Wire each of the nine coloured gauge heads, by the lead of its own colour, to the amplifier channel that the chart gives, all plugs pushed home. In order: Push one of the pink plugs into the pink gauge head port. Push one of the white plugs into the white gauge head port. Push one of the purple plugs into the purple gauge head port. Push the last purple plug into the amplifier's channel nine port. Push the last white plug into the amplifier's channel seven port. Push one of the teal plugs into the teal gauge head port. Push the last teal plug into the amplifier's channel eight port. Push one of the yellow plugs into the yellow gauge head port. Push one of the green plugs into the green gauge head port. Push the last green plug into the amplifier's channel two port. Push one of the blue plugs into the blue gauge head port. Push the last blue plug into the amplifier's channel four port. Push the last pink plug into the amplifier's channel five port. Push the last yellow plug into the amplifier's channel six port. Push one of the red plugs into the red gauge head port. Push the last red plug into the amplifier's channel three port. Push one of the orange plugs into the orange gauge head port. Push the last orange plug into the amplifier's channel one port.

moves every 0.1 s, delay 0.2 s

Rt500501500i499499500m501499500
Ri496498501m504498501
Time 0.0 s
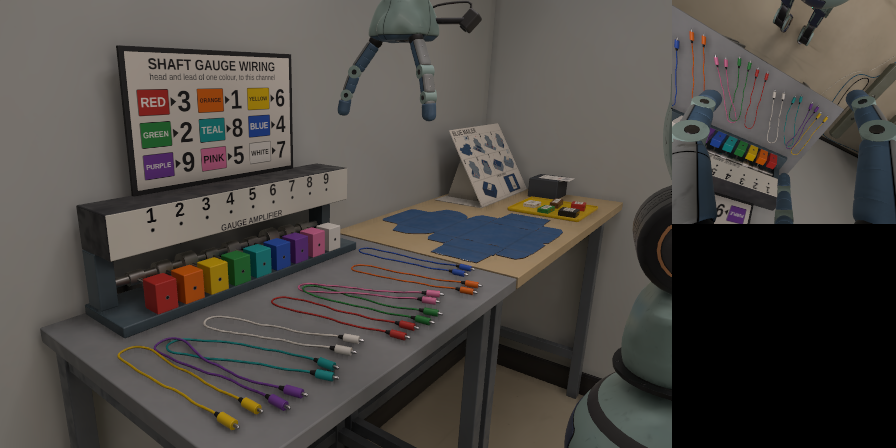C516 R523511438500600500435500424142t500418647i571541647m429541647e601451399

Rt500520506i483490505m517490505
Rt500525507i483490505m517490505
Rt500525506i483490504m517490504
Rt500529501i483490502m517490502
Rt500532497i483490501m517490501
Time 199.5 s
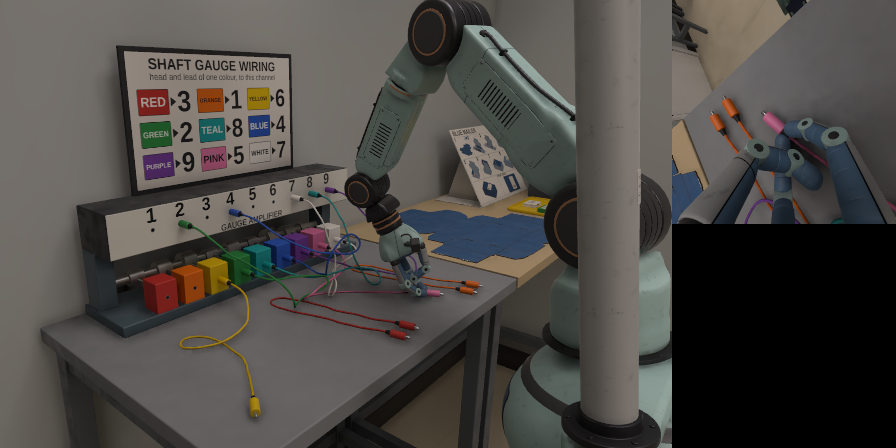C516 R547608503549587490415550517015t500528600i509504644m492503643e546483469

Ri486498493m513498493
Rm513499493
Rt500499498
hold
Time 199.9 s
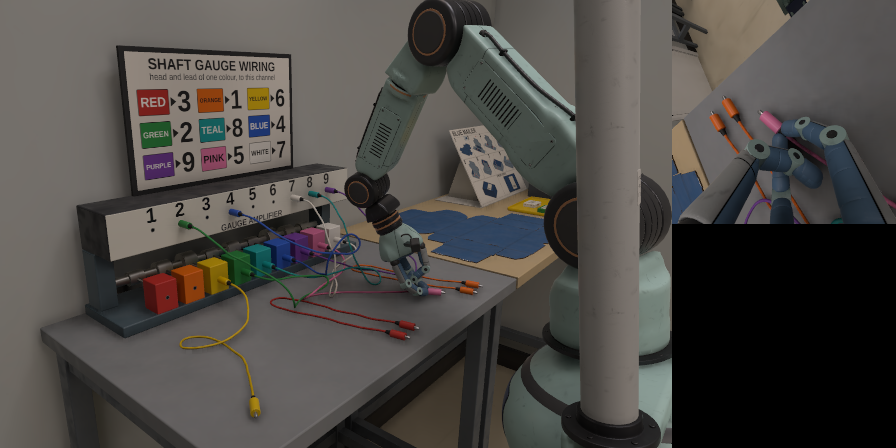C516 R547608503549587490415550517014t500528602i509500643m492499642e546483469

hold
hold
R499491501
R498480501500499500500
R495469501500493500500
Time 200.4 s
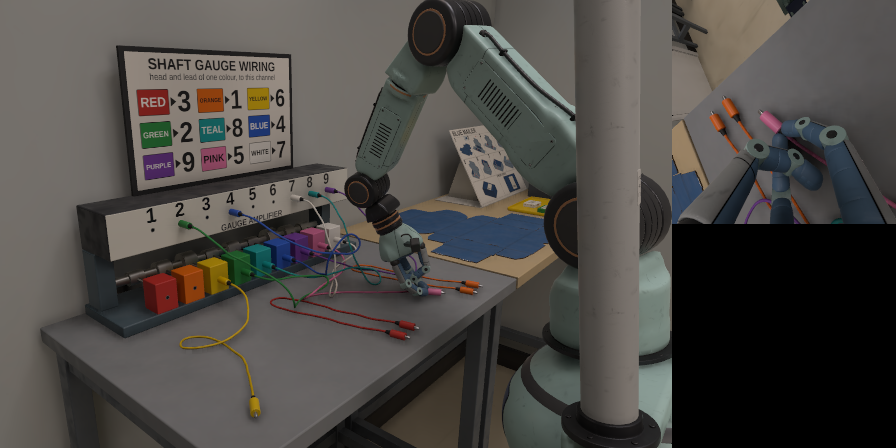C516 R547608503549587490415550517014t500527600i509500643m492499642e546483469

R491462500500485500500
R486456500500477500500
R482456499500473500500
R478457498500469500500
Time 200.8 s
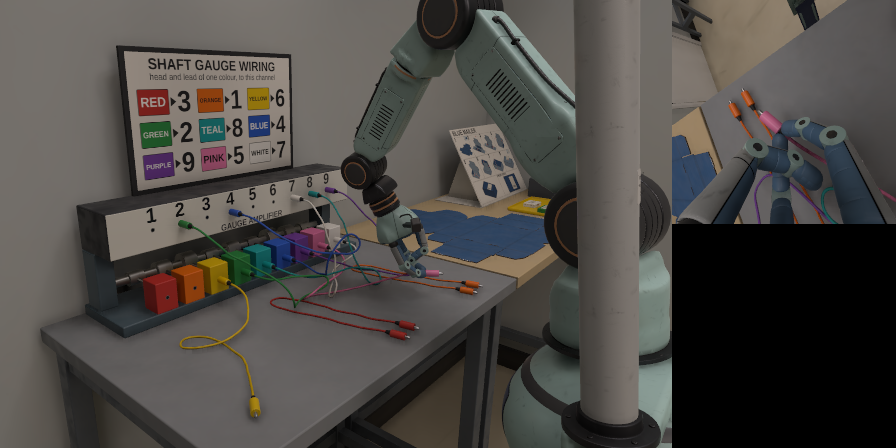C516 R545596504550587495414550507013t500527600i509500643m492499642e549475462

R476461497500467499500
R474467496500468499500
R472471494500467500500
R472475494500467500500
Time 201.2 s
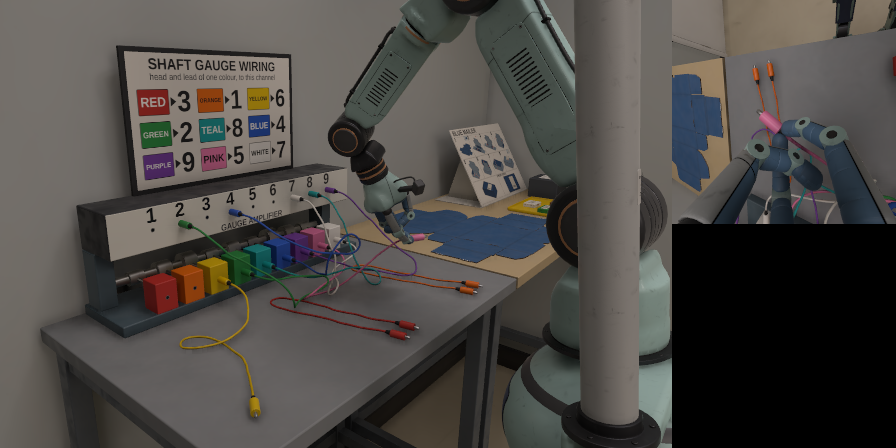C516 R536578504546587518419550469013t500527600i509501643m492499642e554465448

R471478494500467500500
R470482494499467498500
R469485494498467496500
R467488494497466494500
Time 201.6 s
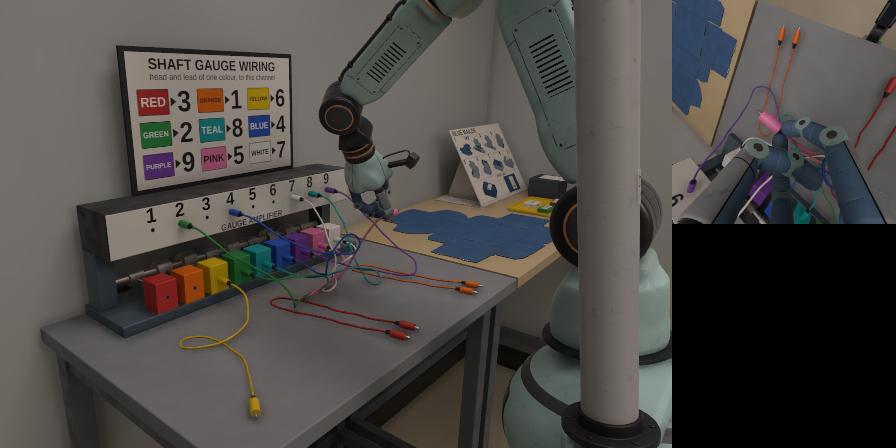C516 R523566502532587538444550434013t500527600i509501643m492499642e559459438

R467490495497467492500
R467493496498468490500
R467497497499468488500
R467499499500469488500
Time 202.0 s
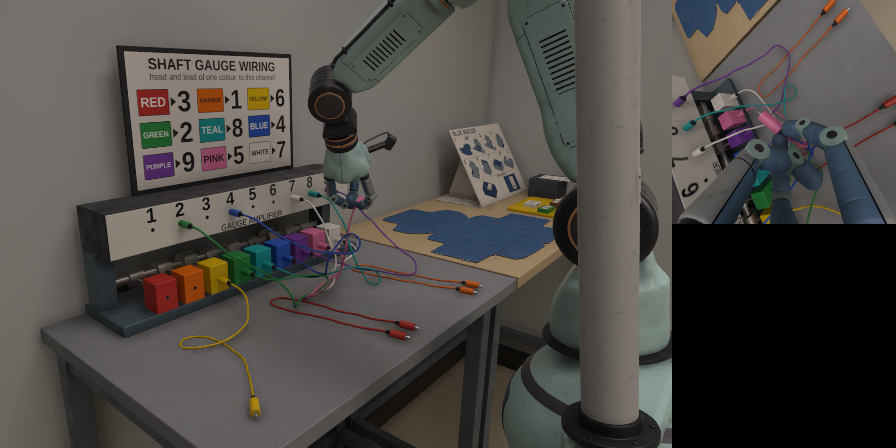C516 R511561499520586547482550416013t500527600i509501643m492499642e560458434

R467502500502469488500
R465504503504468488500
R464507507505468489500
R464509513505469491500
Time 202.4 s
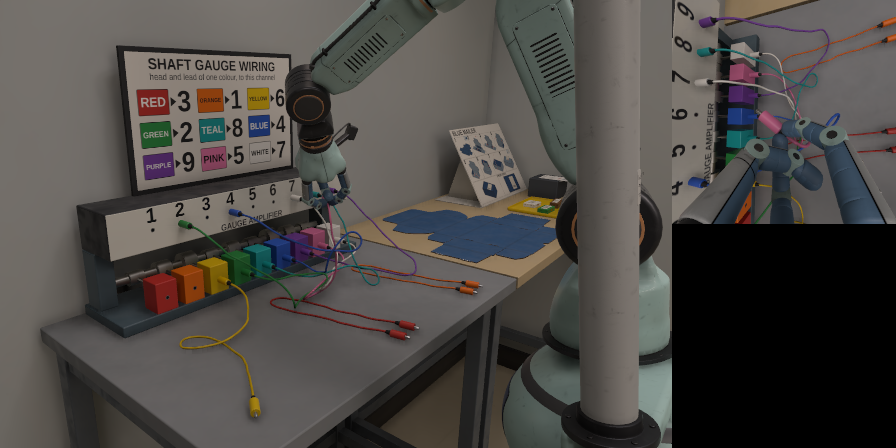C516 R496560498511584554531549418013t500527600i509501643m492499642e555460434

R463511517505471493500
R465511520504479496500
R468510522503486498500
R475508520502493500500
